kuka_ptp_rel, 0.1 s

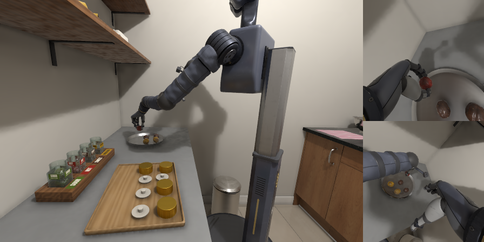R joints 104 3 -109 113 60 -82 116, 435 71 305, 0 0 -100, 100 0 0, 96, tips 15 -12 123, 21 106 124, 4 106 125, -13 107 122, -28 104 102. L joints 43 15 -42 57 18 -53 32, 694 171 87, 1 0 -100, -100 -2 -1, 34, tips 15 -22 124, 23 -69 126, 6 -72 125, -10 -40 60, -21 -40 54. Torso joints 882. Base. Camera -249 866 395, 61 -76 -22, -78 -63 2

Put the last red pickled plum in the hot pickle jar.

R: PTP_REL {A1 0.00, A2 0.05, A3 -0.01, A4 0.03, A5 -0.02, A6 0.02, A7 0.00}
L: PTP_REL {A1 -1.37, A2 2.74, A3 1.22, A4 4.84, A5 -0.24, A6 -2.92, A7 1.45}
L: GRIP(18.7)
L: SET_thumb({thumb_x 0.0, thumb_y -1.1, thumb_z 0.0})
L: SET_ring({ring_x 0.1, ring_y -0.9, ring_z -1.6})
L: SET_little({little_x -0.4, little_y -0.9, little_z -1.1})
